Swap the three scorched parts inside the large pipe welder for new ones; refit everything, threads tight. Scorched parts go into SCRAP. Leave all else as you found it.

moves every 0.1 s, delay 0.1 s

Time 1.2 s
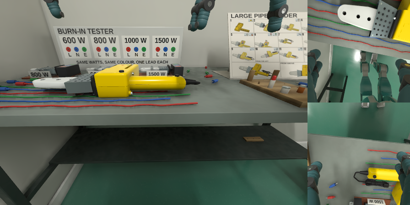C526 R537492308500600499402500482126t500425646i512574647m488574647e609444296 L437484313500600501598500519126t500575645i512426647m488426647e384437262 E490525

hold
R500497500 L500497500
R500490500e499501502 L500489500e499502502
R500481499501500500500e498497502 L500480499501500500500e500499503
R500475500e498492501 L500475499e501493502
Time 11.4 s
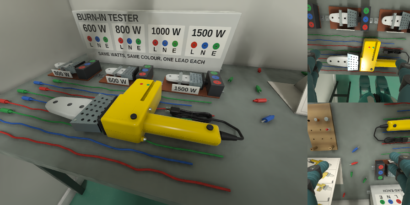C540 R568496294500600499403500523101t500440646i512558647m488558647e619457243 L479486338500600501597500477126t500575645i512426647m488426647e417449302 E514540

Rt500505500i500488500m500488500
Rt500506499i500489498m500489498
R499501501501501500500t500507500i500489494m500489494
R497502504502502501500t500508500i500488488m500488488
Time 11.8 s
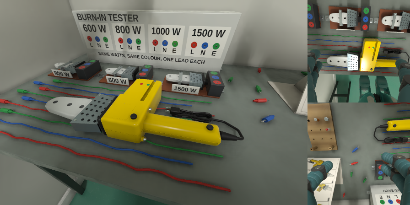C540 R568496294500600500403500524077t500448645i512541643m488541643e619457243 L479486338500600501597500477126t500575645i512426647m488426647e417449302 E514540

R496504507503503501500t500509499i500487486m500487486
R494505510504505502500t500509495i500489489m500489489e499500502
R492507512505506503500t500509492i500489495m500489495e499499502
R491508515506507503500t500510488i500490498m500490498e498501502
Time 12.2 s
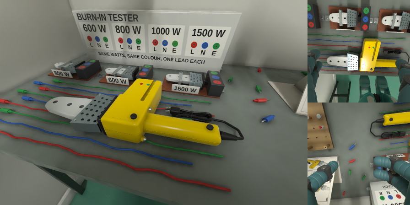C540 R565499298497600506405496530054t500458642i512529631m488529631e618458244 L479486338500600500597500477126t500575645i512426647m488426647e417449303 E514540

R489509517507508504500t500512488i500487500m500487500e498502503
R487510520509510505500t500510492i500489500m500489500e498502503
R485512522510511506500t500508496i500495500m500495500e498504504
R483509524511511507500t500506499i500497500m500497500e497503503
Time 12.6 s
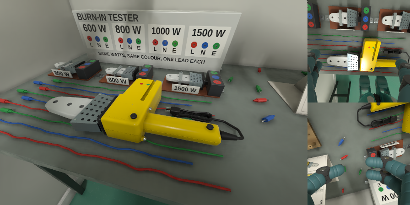C540 R558503309491597521412482544028t500472630i512517631m488517631e617459246 L479486339500600501597500477126t500575645i512426647m488426647e417449303 E514540

R481510524511511509500t500505500e497504504
R479510525511511510500t500508500e497504504
R477510526512510512500t500507500e497505505
R474507526513510514500t500507500e497504504
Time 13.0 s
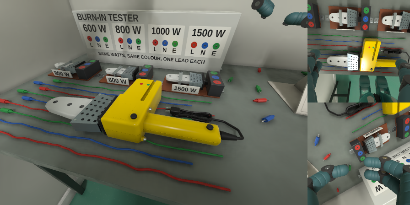C540 R548508321481590540425460553019t500480630i512516631m488516631e616460248 L479486339500600501597500477126t500575645i512426647m488426647e417449302 E514540

R471507524512509515500t500505500e496506505
R469505522511508517500t500503498i500497498m500497498e495506505
R466504519510506519500t500502500i500499500m500499500e496506505
R463504514509504521500t500501500e496506506
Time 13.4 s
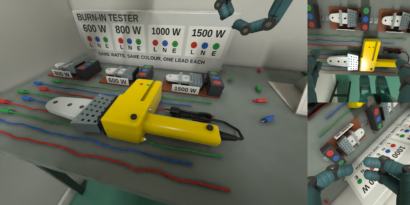C540 R535510329467577554442438553014t500483629i512514630m488514630e613463251 L479486338500600501597500477126t500575645i512426647m488426647e417449302 E514540

R461502509508502522500e496507505
R458499503506499524500e495507505
R456498495504496525500e495506505
R455500487501493525500e495507506
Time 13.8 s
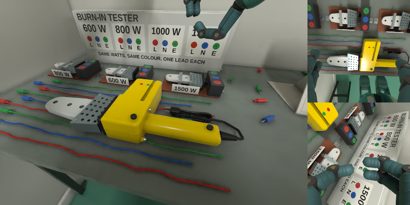C540 R517509331443556560468417547014t500484630i512515631m488515631e611466254 L479486338500600501597500477126t500575645i512426647m488426647e417449302 E514540

R455498479499490525500e494507506
R455495471497487525500e494506505
R455489462497482524500e492505506
R457480456500477521500e492502508
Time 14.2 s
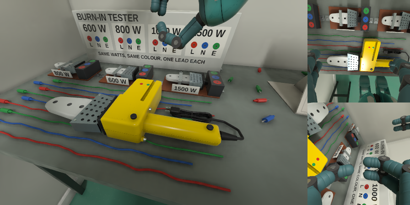C540 R496506318416531544492411546014t500484630i512515631m488515631e608468256 L479486338500600501597500477126t500575645i512426647m488426647e417449302 E514540

R460471451506472516500e490498509
R465465450512471511500e490495509
R472465449516470506500e489492509
R480474449517470503500e490492509
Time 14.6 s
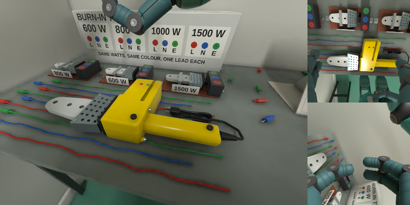C540 R479490292401510501490403524014t500484630i512515631m488515631e603467260 L479486338500600500597500477126t500575645i512426647m488426647e417449302 E514540

R487482450518471499500e490491509
R493492452518472496500e490492508
R499501455517473493500e489492507
R505508461517474490500e489491507
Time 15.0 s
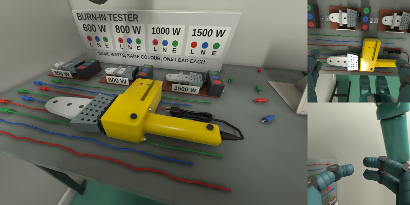C540 R477487272407519468481402496014t500484630i512515631m488515631e599463263 L479486338500600501597500477126t500575645i512426647m488426647e417449302 E514540

R510515469517477487500e490491507
R513520477517479484500e490492507
R516522485518482483500e489491506
R518523493518485482500e490491505
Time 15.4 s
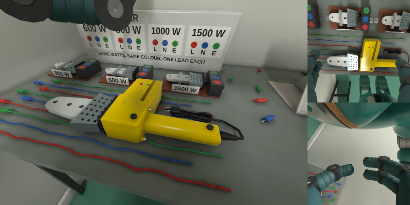C540 R483496261429549450466414463014t500484630i512515631m488515631e595459266 L479486338500600501597500477126t500575645i512426647m488426647e417449302 E514540

R519523500518487482500e490492506
R520520508518490482500e490492505
R520518514517493482500e491492504
R520514517517495482500e491492504
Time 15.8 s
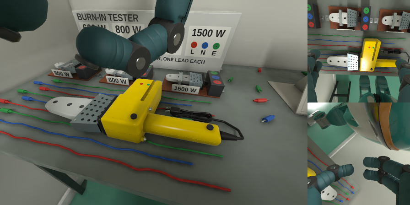C540 R493506264454578458454438436014t500484630i512515631m488515631e591456268 L479486338500600501597500477126t500575645i512426647m488426647e417449302 E514540

R520512519516498482500e492494504
R520510521515500483500e493494503
R519508521515501485500e494494503
R518506520513502486500e495496502
